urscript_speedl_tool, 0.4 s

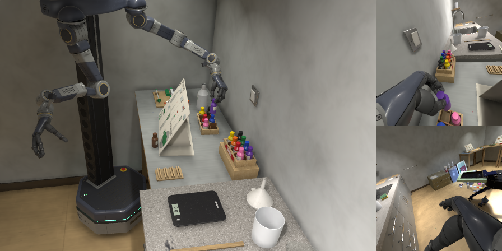R -513 827 1079, 65 64 -41, -53 0 -85, 96, tips 15 -12 123, 21 106 124, 4 106 125, -13 107 122, -28 104 102. L 200 844 1607, -27 90 -33, -69 6 72, 15, tips 15 -32 125, 24 -62 126, 6 -62 125, -10 -43 56, -22 -42 51. Base. Camera 1067, 3 54 84, 100 -6 0

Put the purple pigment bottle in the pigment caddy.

speedl(in_tool([0.000, 0.000, 0.000, 0.00, 0.00, 0.00]), a=5) # right
rq_move(0) # right
set_thumb([0.000, 0.000, 0.000]) # right
set_index([0.000, 0.000, 0.000]) # right
set_middle([0.000, 0.000, 0.000]) # right
set_ring([0.000, 0.000, 0.000]) # right
set_little([0.000, 0.000, 0.000]) # right
speedl(in_tool([-0.099, -0.006, 0.137, 0.05, -0.14, -0.37]), a=5) # left
rq_move(254) # left
set_thumb([0.000, 0.000, 0.000]) # left
set_index([0.000, 0.000, 0.000]) # left
set_middle([0.000, 0.000, 0.000]) # left
set_ring([0.000, 0.000, 0.000]) # left
set_little([0.000, 0.000, 0.000]) # left
set_base([0.000, 0.000, 0.000])
